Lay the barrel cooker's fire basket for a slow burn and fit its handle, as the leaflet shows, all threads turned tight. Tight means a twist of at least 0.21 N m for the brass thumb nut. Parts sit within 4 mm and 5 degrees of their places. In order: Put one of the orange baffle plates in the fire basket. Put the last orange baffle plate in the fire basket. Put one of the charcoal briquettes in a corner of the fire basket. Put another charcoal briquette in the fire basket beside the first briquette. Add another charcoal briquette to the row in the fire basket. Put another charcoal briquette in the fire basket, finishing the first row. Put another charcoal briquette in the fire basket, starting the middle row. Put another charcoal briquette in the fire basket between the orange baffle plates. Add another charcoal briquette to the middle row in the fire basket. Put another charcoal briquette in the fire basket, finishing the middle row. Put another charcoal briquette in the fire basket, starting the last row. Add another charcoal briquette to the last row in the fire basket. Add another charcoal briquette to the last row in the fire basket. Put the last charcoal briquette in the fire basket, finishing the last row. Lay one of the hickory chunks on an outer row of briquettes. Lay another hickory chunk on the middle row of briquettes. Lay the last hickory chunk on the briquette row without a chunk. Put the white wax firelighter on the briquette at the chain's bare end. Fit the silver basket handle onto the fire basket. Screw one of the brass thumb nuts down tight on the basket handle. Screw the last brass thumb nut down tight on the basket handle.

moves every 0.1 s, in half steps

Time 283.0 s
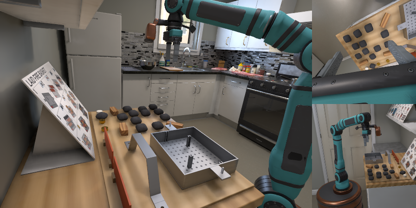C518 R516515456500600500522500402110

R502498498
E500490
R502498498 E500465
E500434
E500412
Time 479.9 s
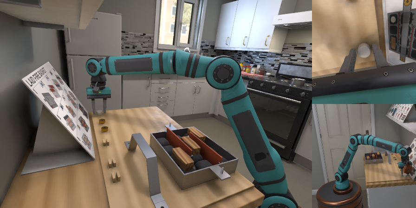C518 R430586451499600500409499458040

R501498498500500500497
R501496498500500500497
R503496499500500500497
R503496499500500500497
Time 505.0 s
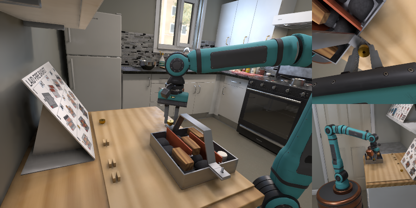C518 R518573405500600500402500522025

R502502499500662500500
R502502499500662500500
R503502500500654500500
R502502501500616500500
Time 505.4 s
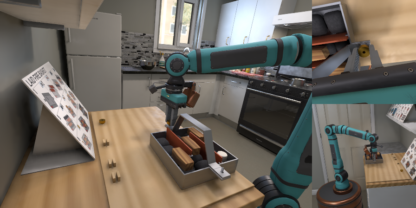C518 R518573405500600500451500587025

R502502501500564500510
R502500500500488500509
R502498500500422500500
R502494500500374500500
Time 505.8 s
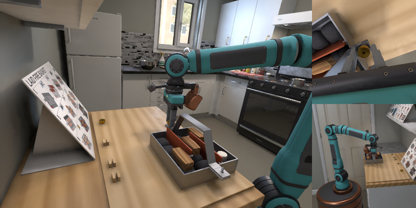C518 R518573405500600500473500596034

R502496499500352500500
R503496499500344500500
R503498500500342500500
R503498500500340500500
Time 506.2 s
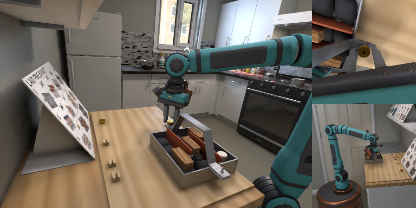C518 R518573405500600500419500558034

R502498499500340500500
R502498499500340500500
R502498500500340502500
R502498500500340502500
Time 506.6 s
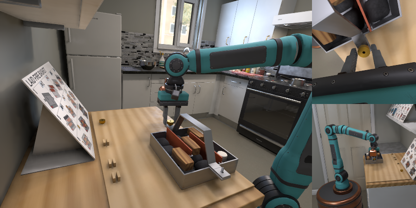C518 R518573405500600500405500469034

R502498501499340502500
R503498499500340500500
R503498500500340500500
R502498499500340500500
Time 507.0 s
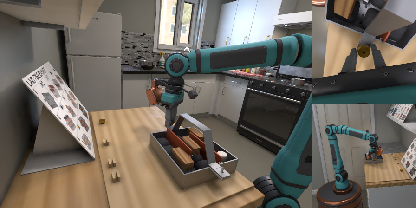C518 R518573405500600500458500409034

R502496499500340500500
R502496500500340500500
R502498500500340500500
R502498500500350500500
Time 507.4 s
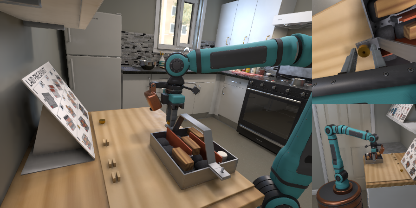C518 R518573405500600500539500408034

R502498501500390500500
R502498501500446500478
R503498500499522501500
R501498499499586501500
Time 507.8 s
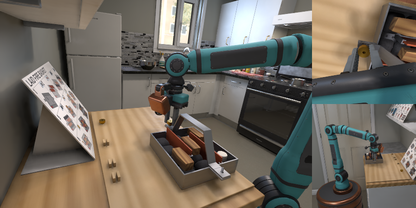C518 R518573405500600501575500434026

R501498499499630501500
R503498500500650500500
R502498501500656500500
R502498501500658500500
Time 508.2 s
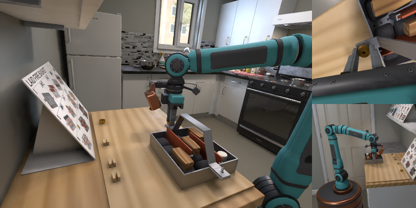C518 R518573405500600500522500403026

R502498500500660500500
R502498500500660500500
R502498499500660500500
R502498499500660500500
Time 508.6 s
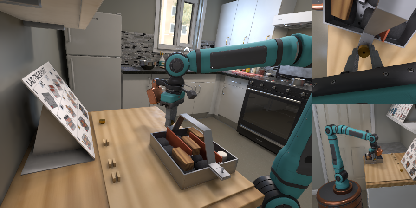C518 R518573405500600500435500424026

R501498502500660500500
R502498501500660500500
R502498501500660500500
R502498500500660500500
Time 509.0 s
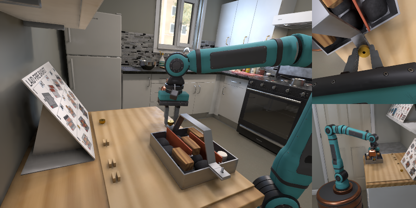C518 R518573405500600500401500486026

R502498500500660500500
R502498500500660500500
R503498501500660500500
R503498501500660500500
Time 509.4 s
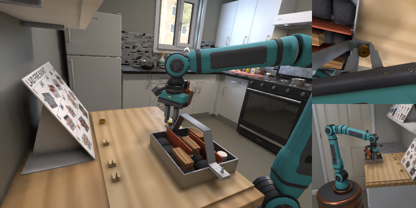C518 R518573405500600500430500571026

R501498501500648500500
R502498501500606500500
R502498501500548500510
R502498500500470500508
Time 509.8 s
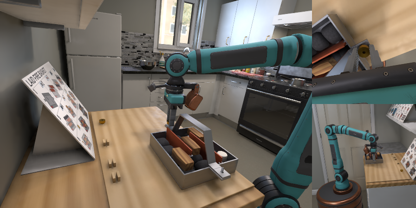C518 R518573405500600500483500599026

R502498500500408500500
R502498500500368500500
R503498499500350500500
R503498499502344501500
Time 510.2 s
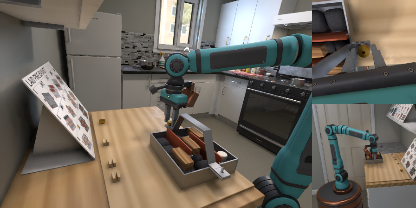C518 R518573405500600500437500578034

R501498498502340501500
R502498499501340502500
R502498499500340500500
R502498499500340500500
